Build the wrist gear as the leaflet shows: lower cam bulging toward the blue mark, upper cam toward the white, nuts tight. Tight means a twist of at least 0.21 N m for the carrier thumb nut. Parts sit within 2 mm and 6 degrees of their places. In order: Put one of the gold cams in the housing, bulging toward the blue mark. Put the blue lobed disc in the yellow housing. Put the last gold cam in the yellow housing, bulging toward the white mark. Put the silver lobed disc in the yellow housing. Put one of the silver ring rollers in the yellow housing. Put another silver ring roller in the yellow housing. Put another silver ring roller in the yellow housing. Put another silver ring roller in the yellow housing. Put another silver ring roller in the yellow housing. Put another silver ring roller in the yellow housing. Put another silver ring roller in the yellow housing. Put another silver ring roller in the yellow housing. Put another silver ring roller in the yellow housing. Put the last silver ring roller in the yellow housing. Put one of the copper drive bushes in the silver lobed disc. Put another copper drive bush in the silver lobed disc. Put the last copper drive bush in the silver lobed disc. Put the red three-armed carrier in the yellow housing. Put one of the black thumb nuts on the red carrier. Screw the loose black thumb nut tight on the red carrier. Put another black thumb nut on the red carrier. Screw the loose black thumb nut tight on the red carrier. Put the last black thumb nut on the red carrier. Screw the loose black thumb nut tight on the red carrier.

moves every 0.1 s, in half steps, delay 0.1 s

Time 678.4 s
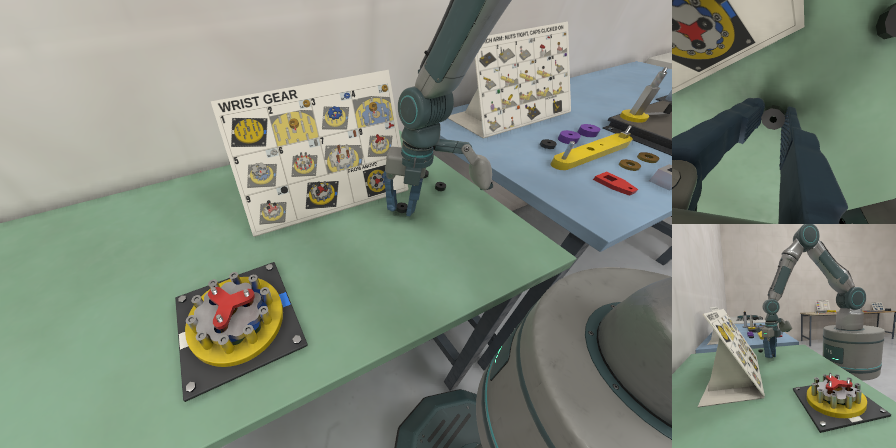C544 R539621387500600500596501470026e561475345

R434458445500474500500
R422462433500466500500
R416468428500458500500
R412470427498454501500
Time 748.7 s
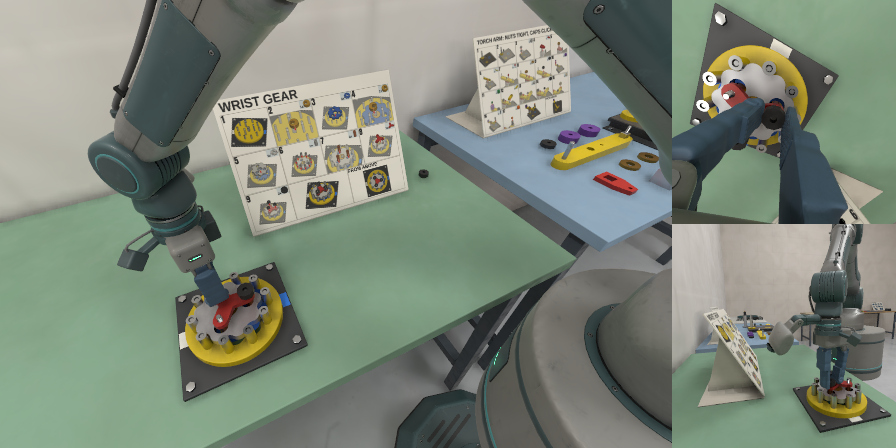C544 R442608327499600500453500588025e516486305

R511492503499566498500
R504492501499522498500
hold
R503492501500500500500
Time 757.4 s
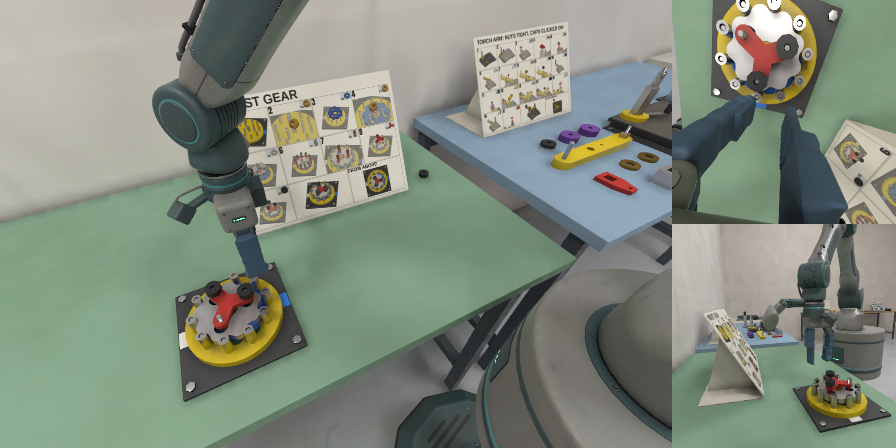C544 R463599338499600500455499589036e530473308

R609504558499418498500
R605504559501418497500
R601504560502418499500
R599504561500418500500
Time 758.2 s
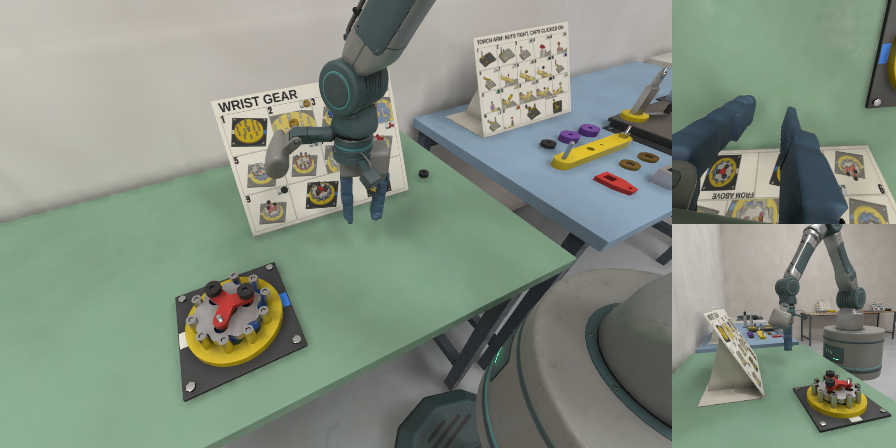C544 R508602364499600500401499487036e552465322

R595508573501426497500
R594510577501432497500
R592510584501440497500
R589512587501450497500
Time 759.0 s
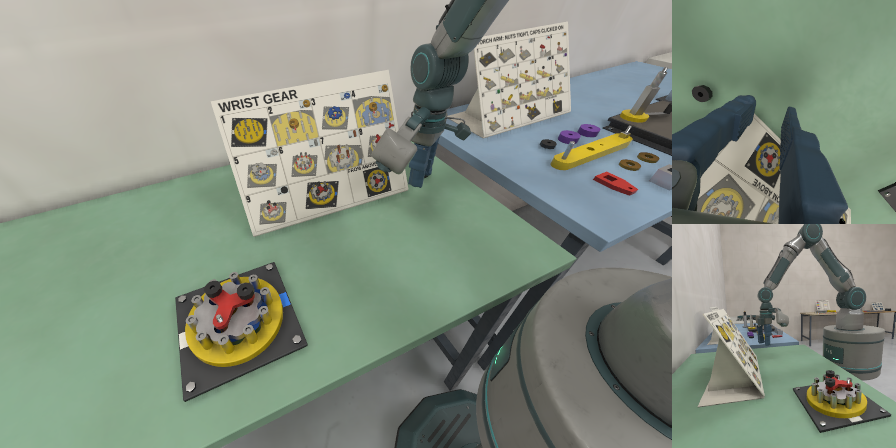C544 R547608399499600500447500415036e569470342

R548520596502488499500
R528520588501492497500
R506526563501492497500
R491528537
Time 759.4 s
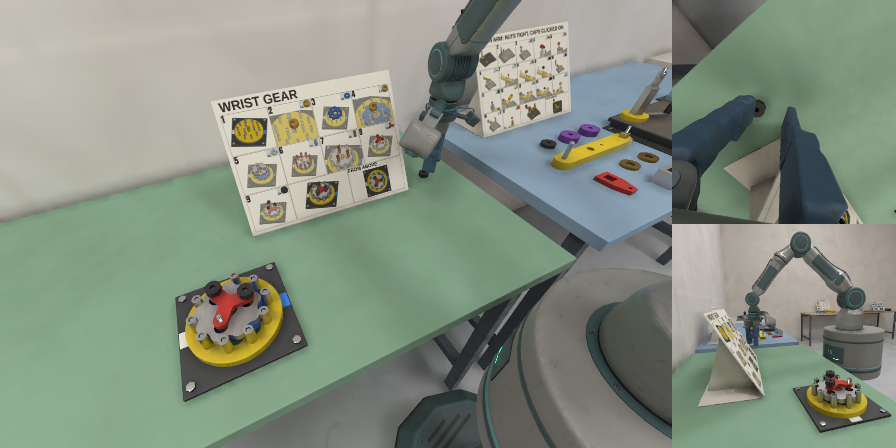C544 R558612419499600500456499410036e575480355

R490516516504498499500
R495502504
hold
R499498498500500500500
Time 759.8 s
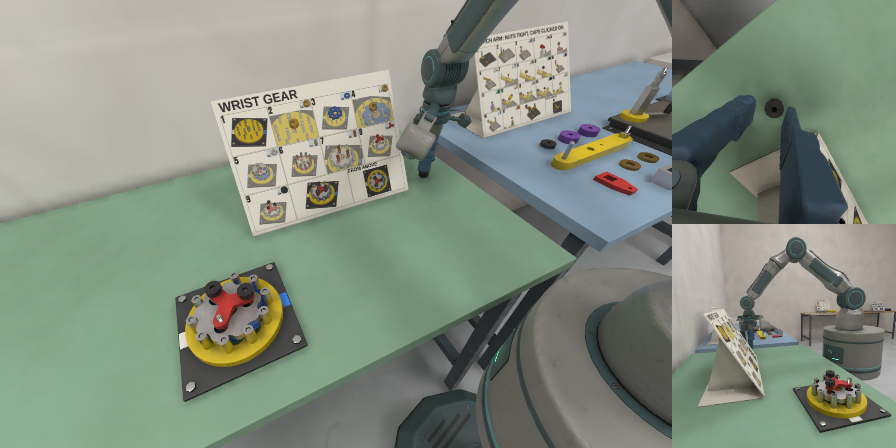C544 R557616425500600500458500409036e574485359

hold
hold
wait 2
R498496494
R496496495
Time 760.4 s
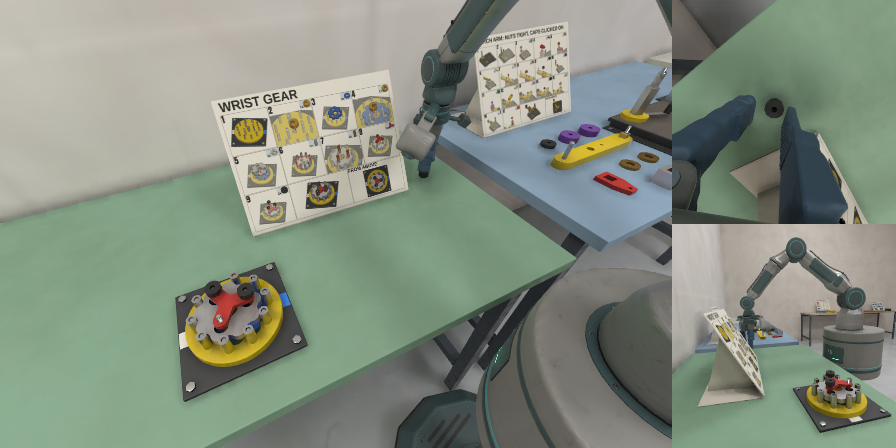C544 R557616425500600500458500409036e574485359

hold
R499498496
hold
hold
R501518496500500500505
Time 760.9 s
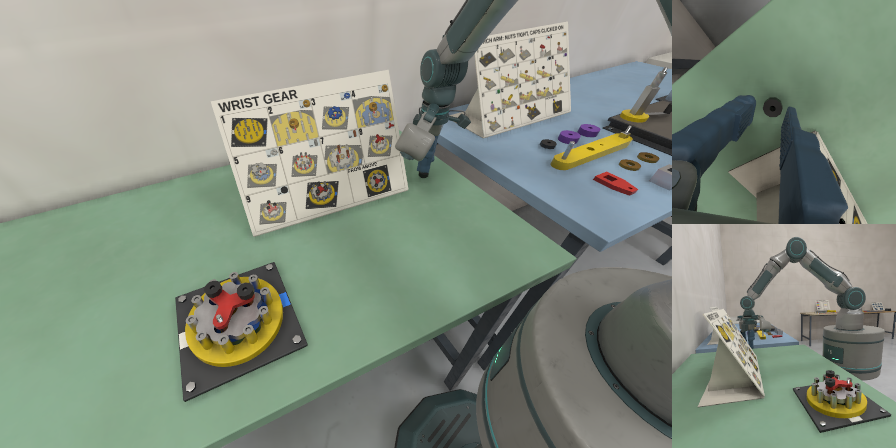C544 R557616424500600500458500409036e573485359

R501538496
R502538499
R503520501
R503506501502498499497
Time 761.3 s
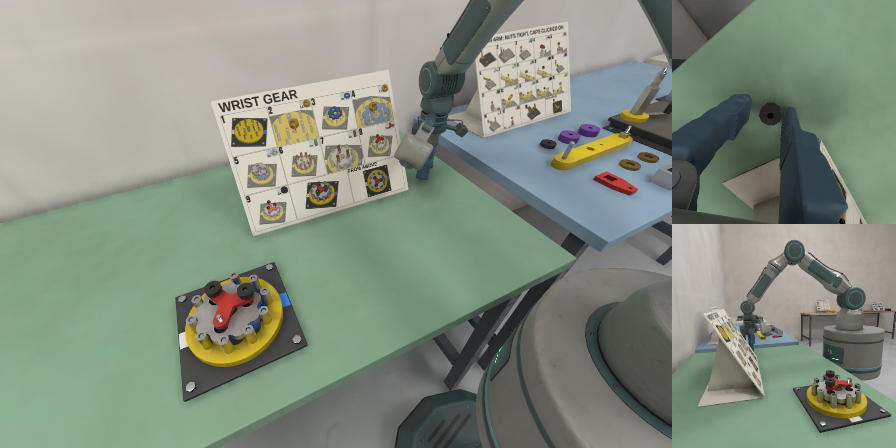C544 R557623424500600500458500409041e573489362

hold
hold
hold
hold
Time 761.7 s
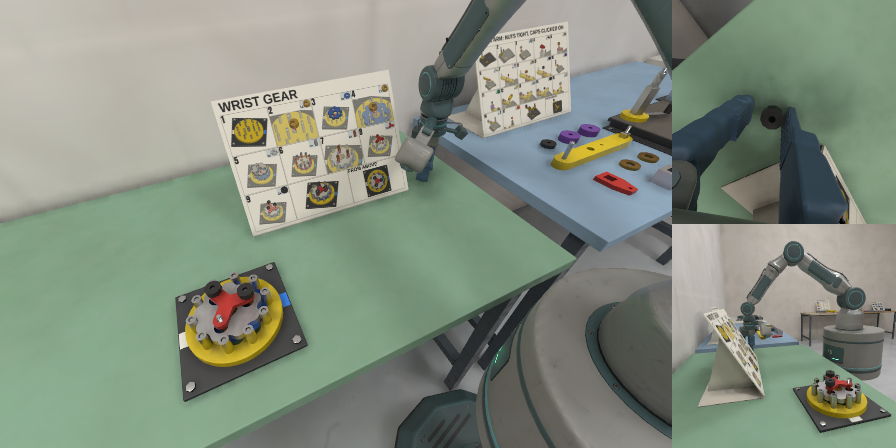C544 R557624425500600501459501409038e573490362

hold
R499498496500500500480
hold
hold
R501496497
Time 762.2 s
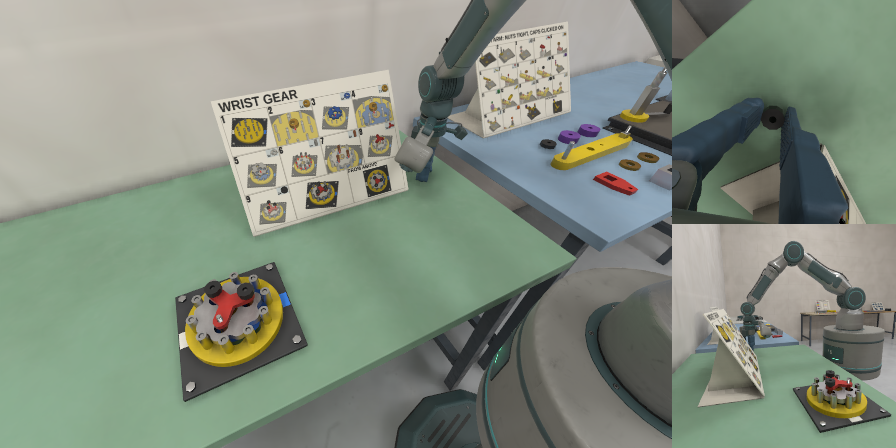C544 R557624425500600500459500409026e572490362

R503486495
R507466489501498502500
R511448469501490502500
R514440439500482500500
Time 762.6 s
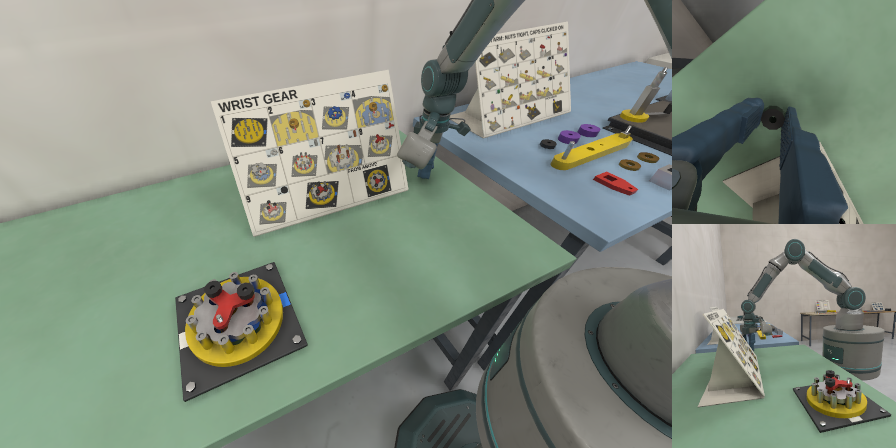C544 R558620423499600501461500408026e573487360

R500440416499476498500
R474446399499472498500
R451456392497468499500
R438466392497464499500
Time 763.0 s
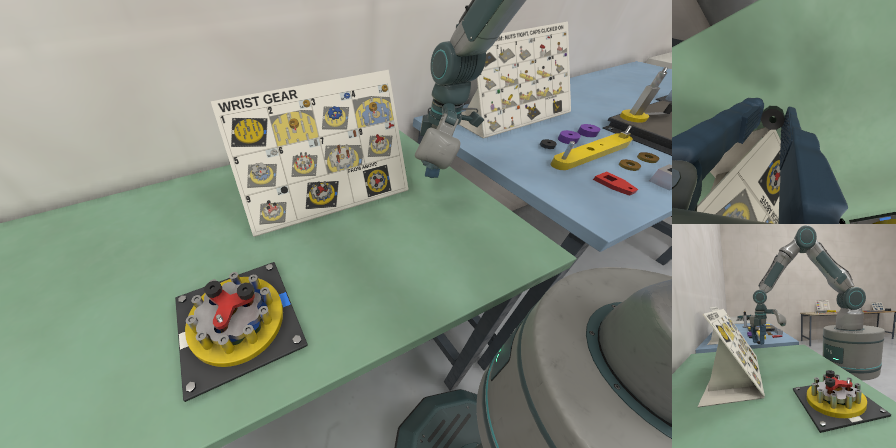C544 R555608405500600502479502402026e574473347

R431472396498456501500
R427478397498450501500
R424482400498442501500
R421484405498436501500
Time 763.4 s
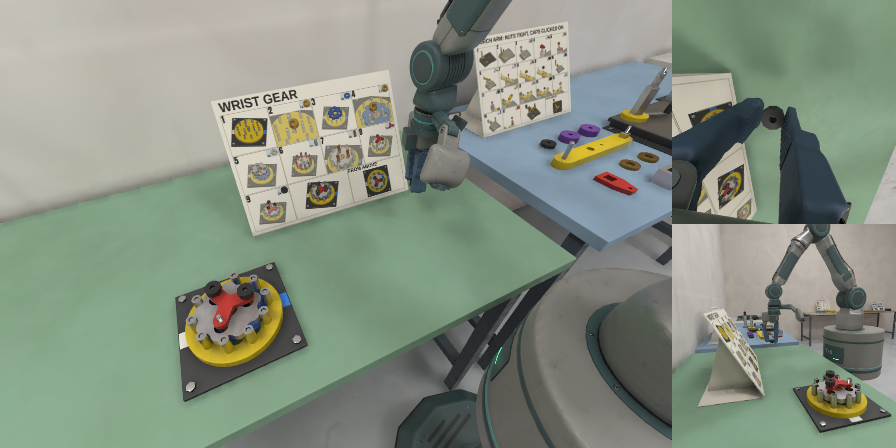C544 R540603383500600502513502401026e568464332

R418486409498430501500
R415490412496426501500
R412492415498424501500
R409494420498420501500
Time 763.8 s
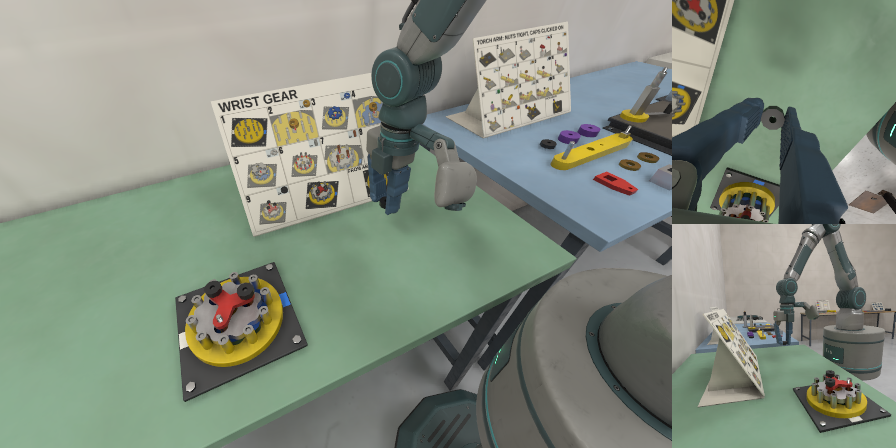C544 R522600364500600501562501422026e561460321

R407496420498416501500
R406498423498416501500
R403498426499414503500
R401498427499414503500
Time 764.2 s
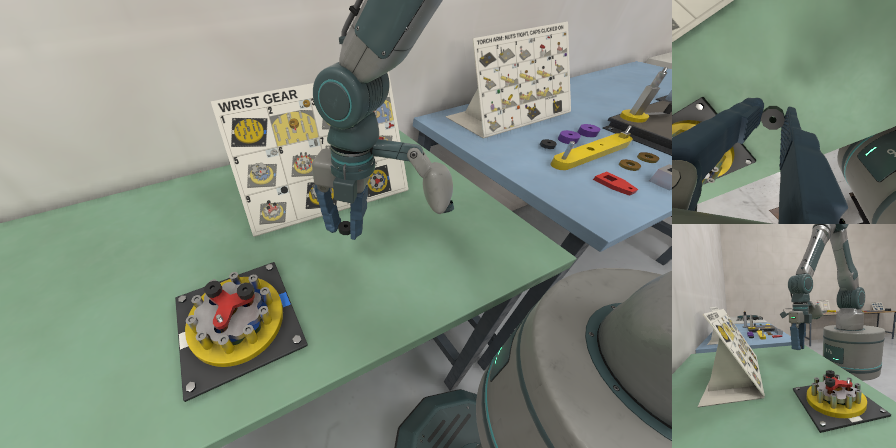C544 R502600347500600501596500473026e551461313

R398498430498414501500
R396500430498414501500
R393502429499414503500
R393500427499416503500
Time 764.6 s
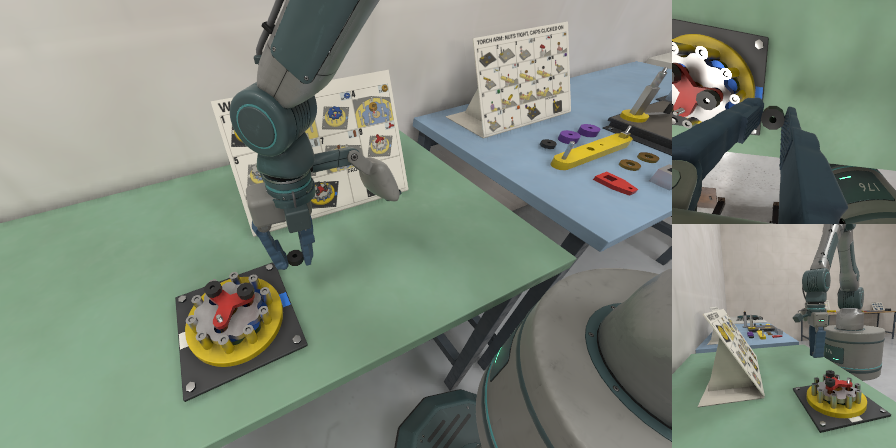C544 R480600332501600500593499537026e540466306

R398502430499420503500
R404506436499428503500
R420510448499442503500
R439516461499458503500
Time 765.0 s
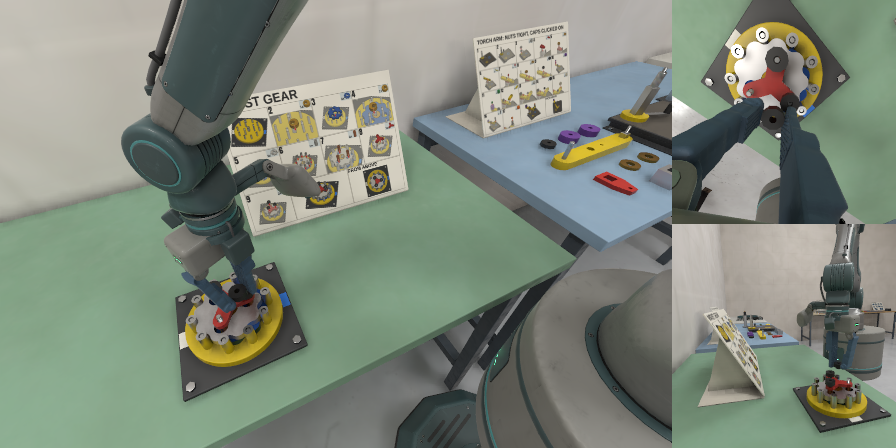C544 R458601318500600500558499581026e528473300

R465514476499474503500
R486506490499488503500
hold
R502498499
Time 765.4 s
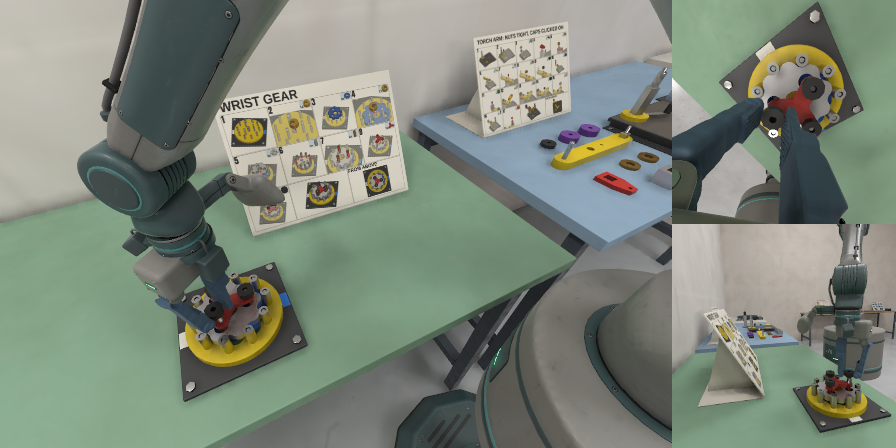C544 R451604314500600500544500590026e522478298

hold
hold
hold
R505498503
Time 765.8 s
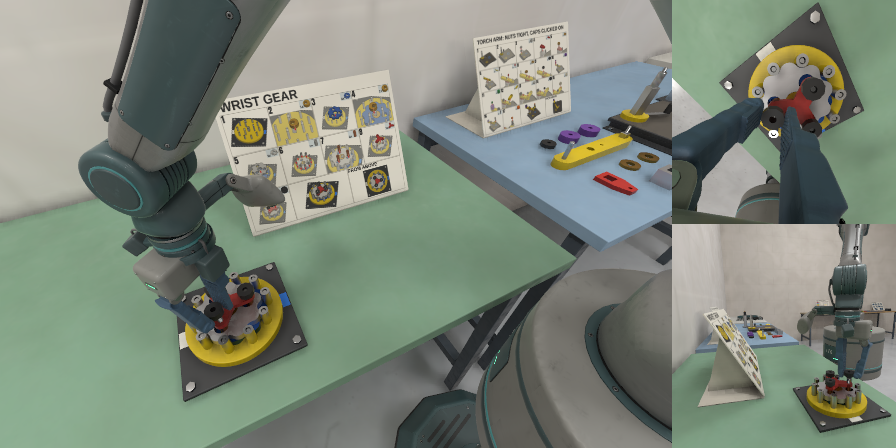C544 R451604314499600500544500590026e522478298

hold
hold
hold
R502500499
R502504499
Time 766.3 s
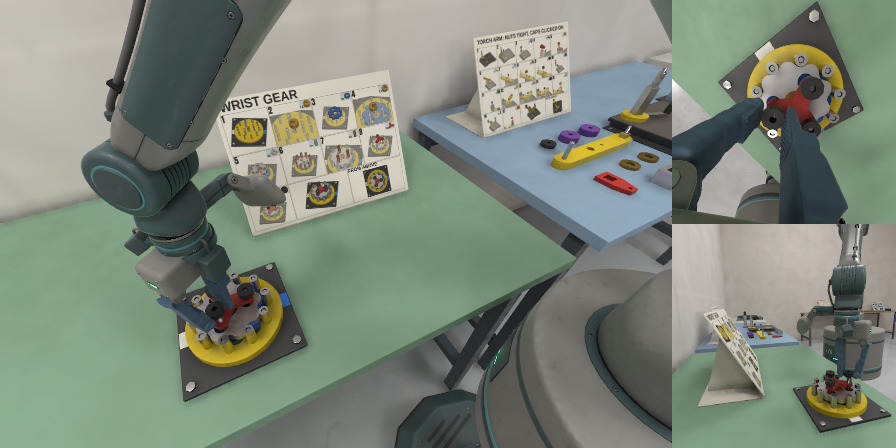C544 R451604314499600500544500590026e522478298

R504506499
R504506499
R502504499
R503504501
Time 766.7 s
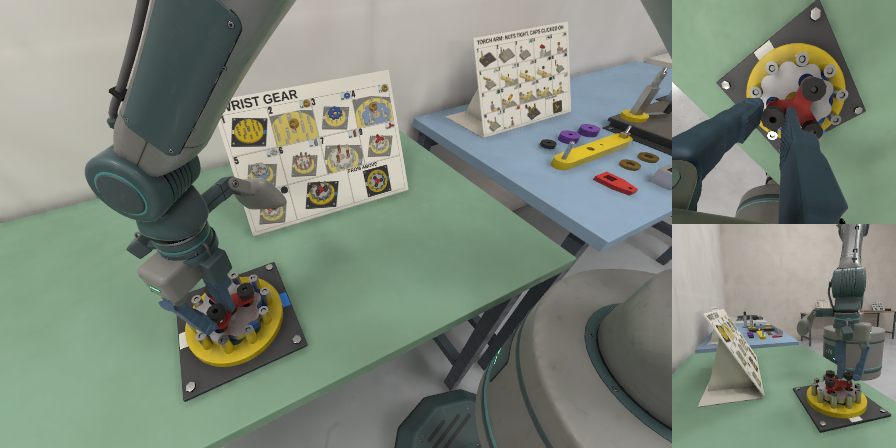C544 R451606314499600500544500590026e521479298

R503502501
R502502499
hold
hold
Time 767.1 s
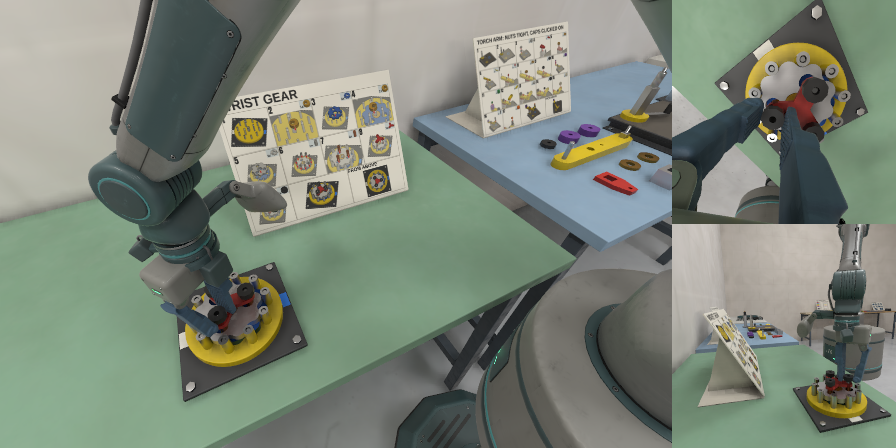C544 R451607314500600500544500590026e521479298

R507498496500550500500
R510498493500600500500
R511498488500616500500
R508498487500616500500
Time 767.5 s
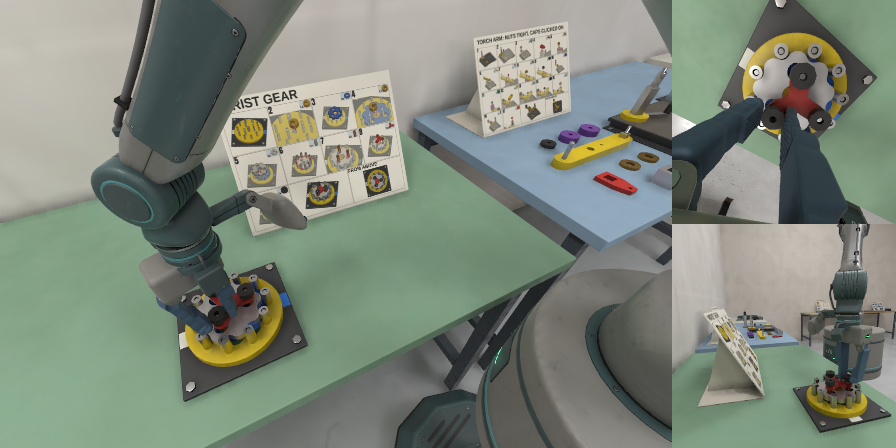C544 R452607313499600500581500559026e521479298

R506498486498616501500
R504498486498618501500
R500498485498618501500
R498498486498616501500
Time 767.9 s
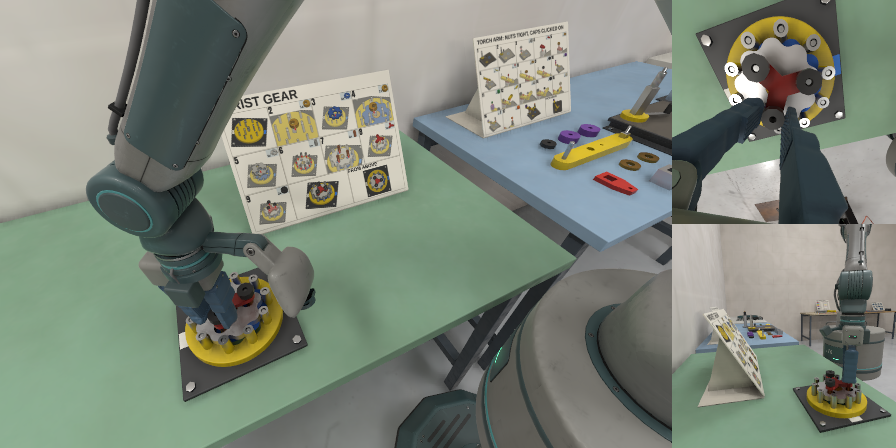C544 R453607310500600501597501474026e521478296

R494498489498616501500
R493498490499616503500
R491498492499616503500
R490498495499616503500
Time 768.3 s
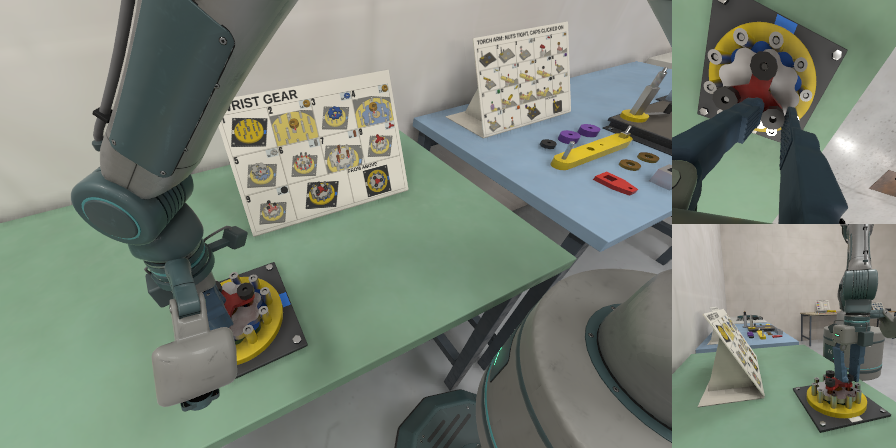C544 R451607308500600500541500409026e521479295

R489498499501616502500
R488498502501616502500
R489498506501616502500
R492498507501616502500
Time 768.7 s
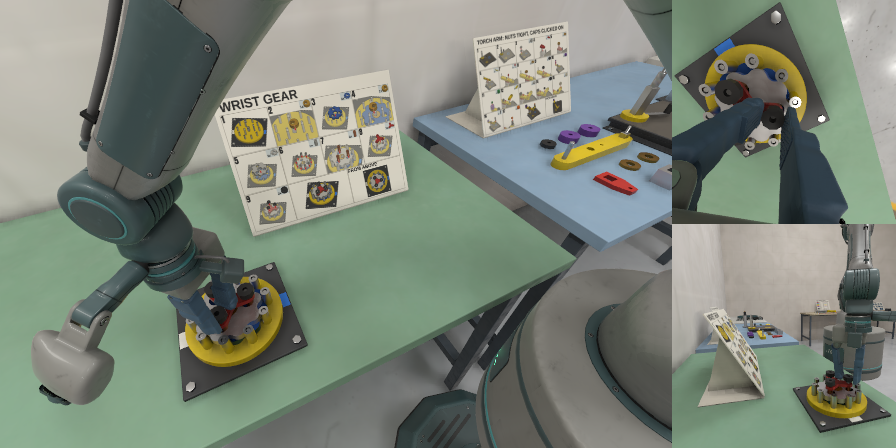C544 R448607308500600500455500411026e519480295

R493498511501616502500
R495498512503616501500
R498498513503616501500
R502496512503616501500
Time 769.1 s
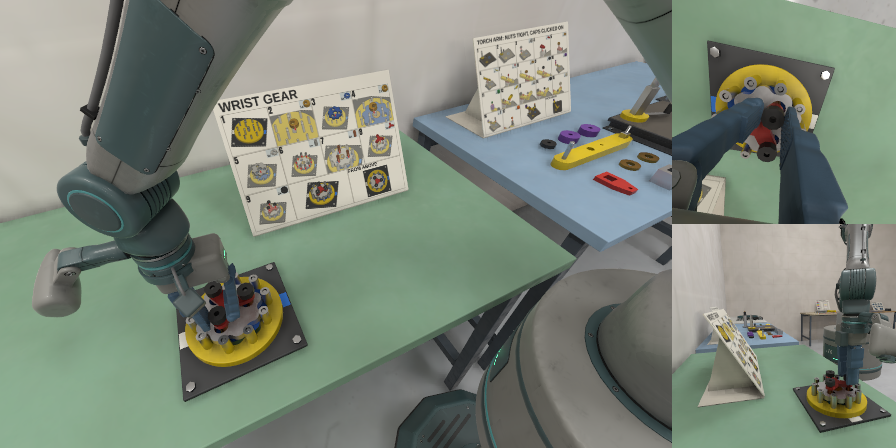C544 R446607310500600499402500479026e518482296

R504496513502616499500
R508496512502616499500
R510496512502614499500
R511496509502614499500
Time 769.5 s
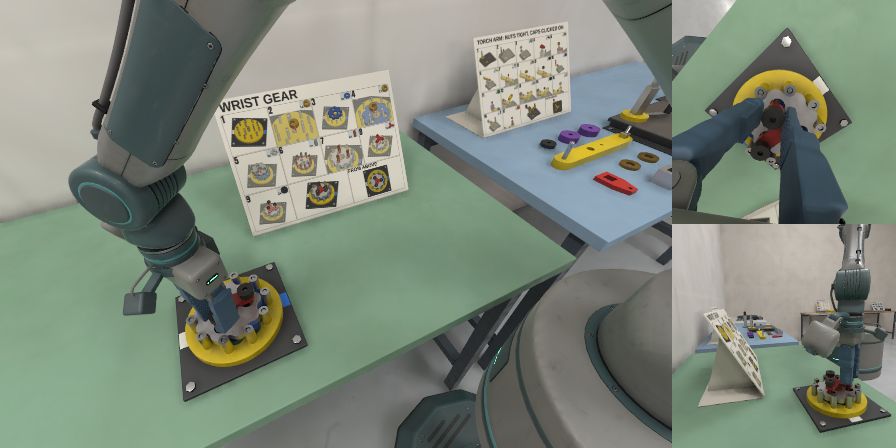C544 R447607313499600499422500562026e519481297

R514496506502616499500
R514496504501608497500
R511496501501568497500
hold
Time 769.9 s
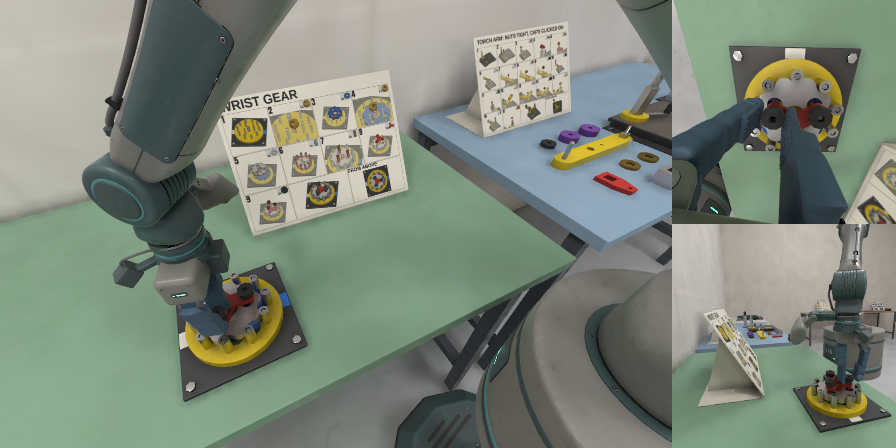C544 R449607314499600500491500600026e520480298

R502496499500502500500
R502496499500500500500
R502496499500502500514
R502496499500500500509
hold
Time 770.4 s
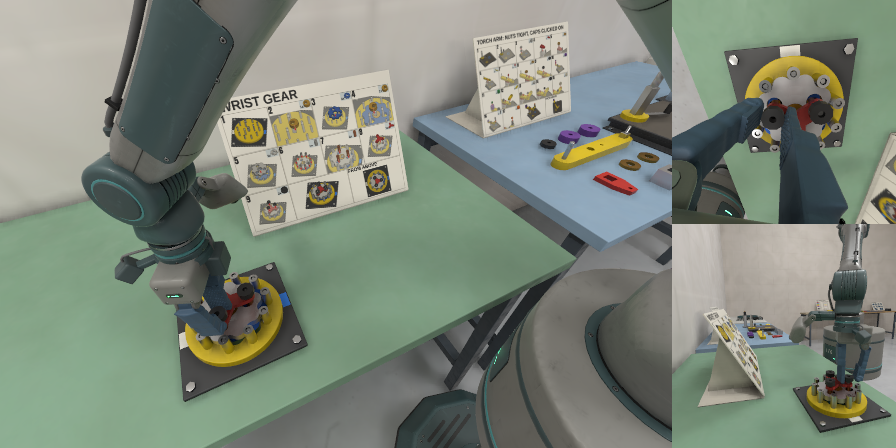C544 R450607314500600500495500600026e520480298

hold
hold
R503498501
R502498506500492500500
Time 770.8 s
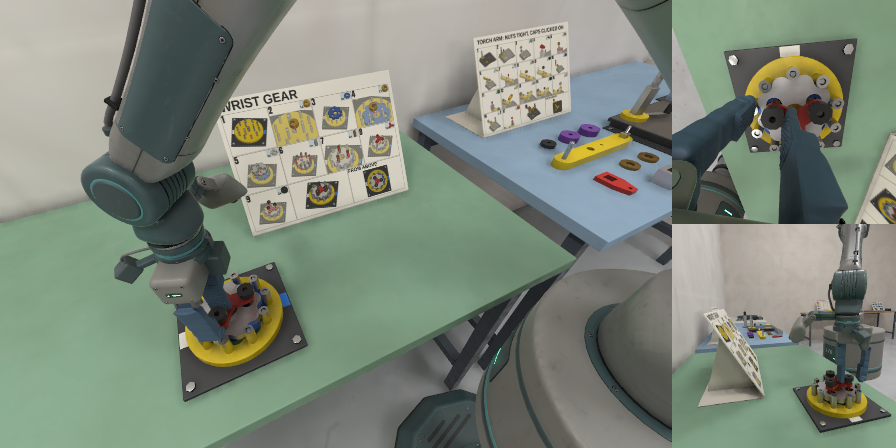C544 R449607314500600500495500600036e520480298

R497498503500452500500
R491496499498408501500
R489496491498386501500
R490498488501384502500
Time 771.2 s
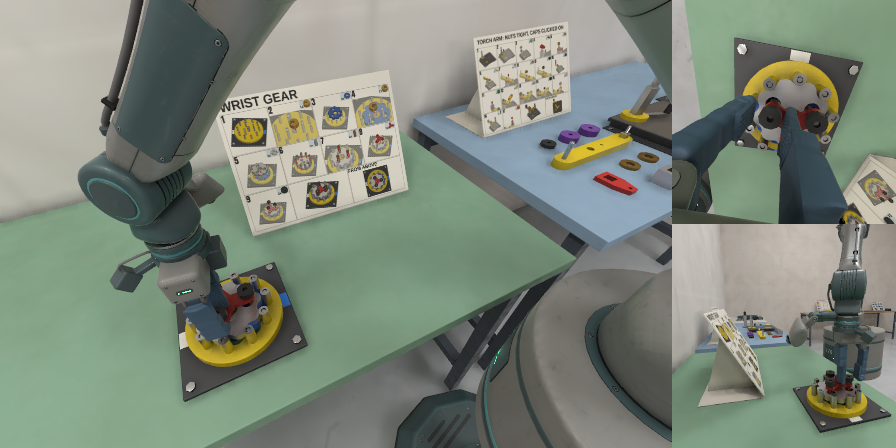C544 R448607315500600500460500592036e519481298

R491498486501384502500
R495496485501384502500
R500496485498384501500
R503496484498384501500
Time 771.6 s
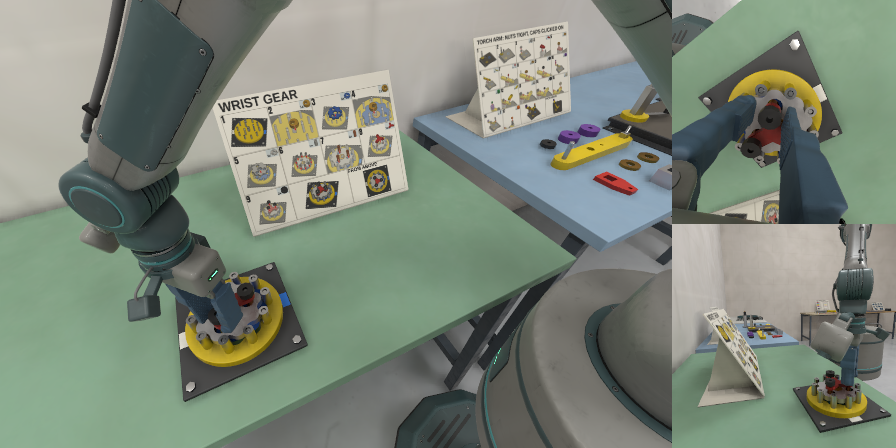C544 R446607312500600501404499527036e518482297

R507498483500382500500
R510498484500382500500
R512496486498384501500
R516496491498384501500
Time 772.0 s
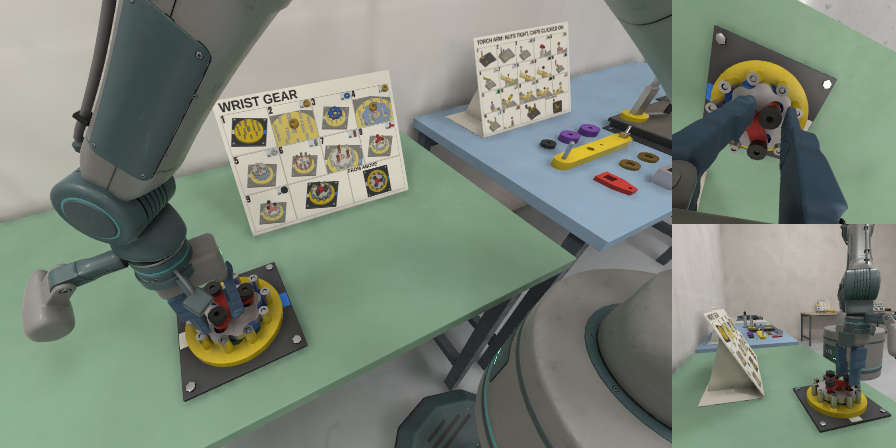C544 R446607308500600501419500441036e518481295

R519496494500384500500
R520498496500384500500
R518498498499384498500
R518496505499384498500
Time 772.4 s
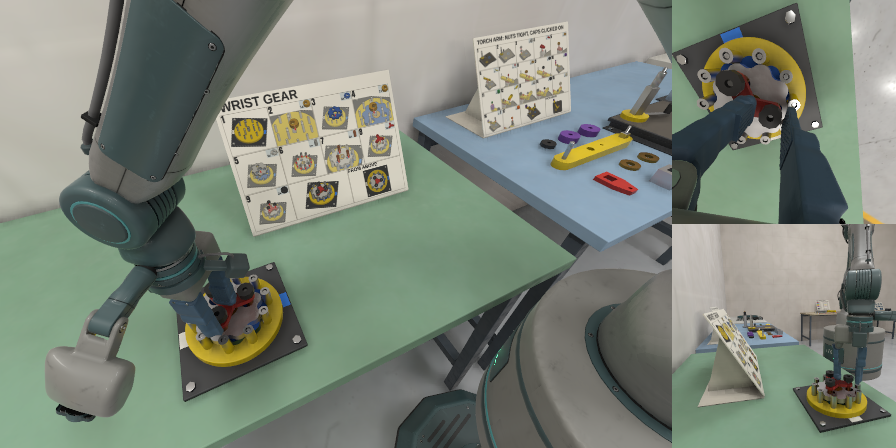C544 R449607307499600500494500400036e520479294

R519496507500384500500
R518498509500384500500
R512498513500384500500
R509498516500384500500
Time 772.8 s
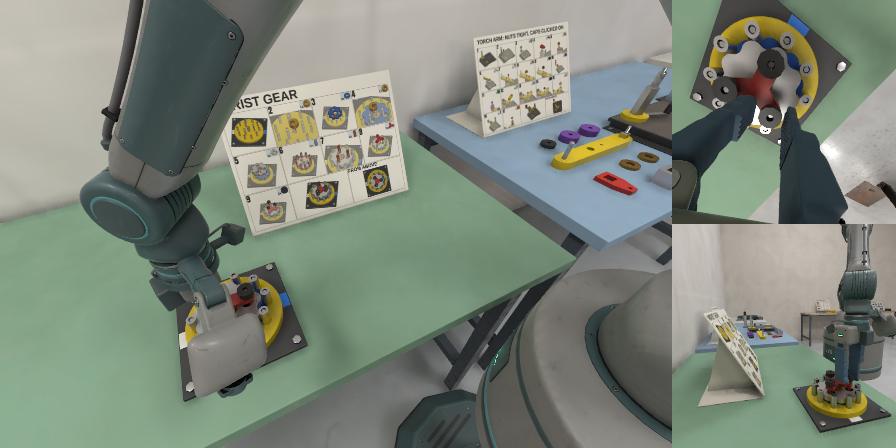C544 R453607308499600500574501432036e522478295

R507496517502384499500
R505496517502384499500
R499498515502384499500
R494498514502384499500
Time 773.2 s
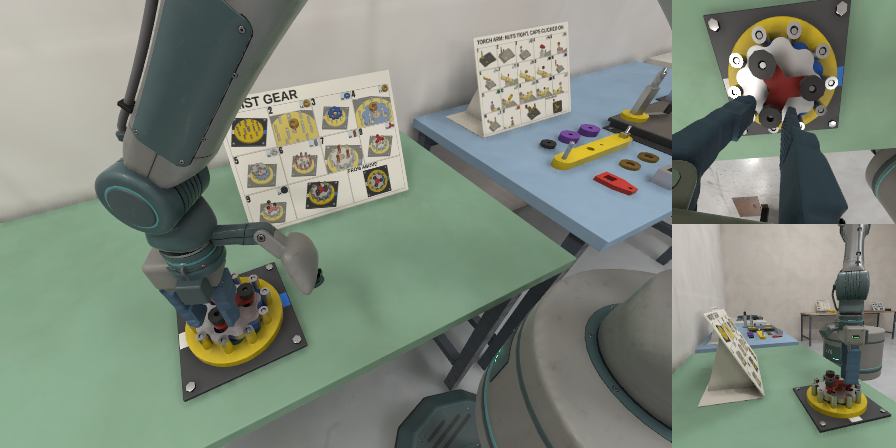C544 R454607312499600500599501515036e522478297

R494498513500384500500
R493496511500392500500
R496496506501434502500
R499496503501478502500
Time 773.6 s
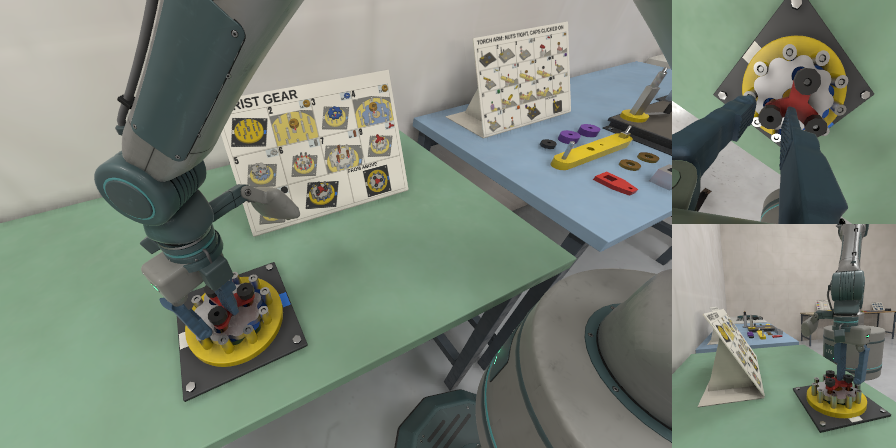C544 R452607315500600499553501585036e521479298

hold
hold
R501498497500500500482
R500498494
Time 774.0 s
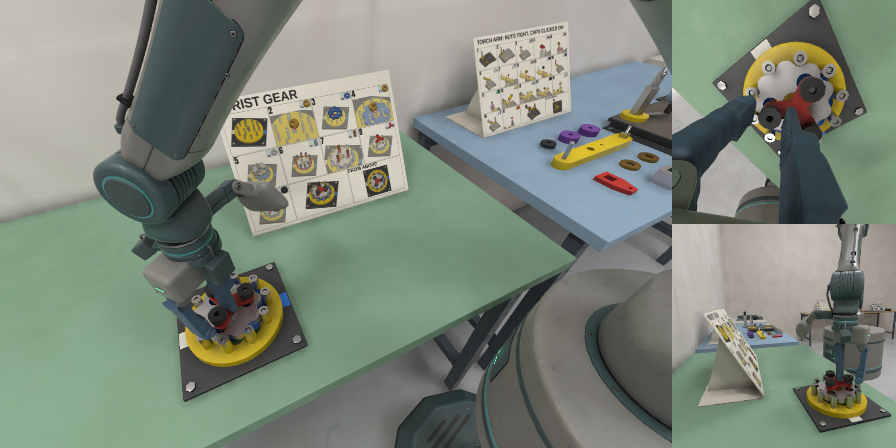C544 R452607315499600500544501590036e521479298

hold
R503496497501508502500
R507496496501550502500
R510496493500594500500
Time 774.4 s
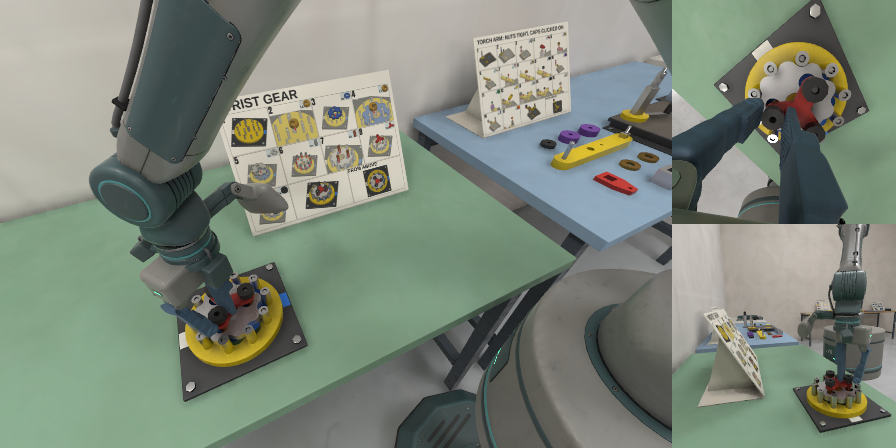C544 R451607314499600500550500586026e521479298

R511496488500614500500
R508496487498616501500
R506496486498616501500
R504496486498616501500
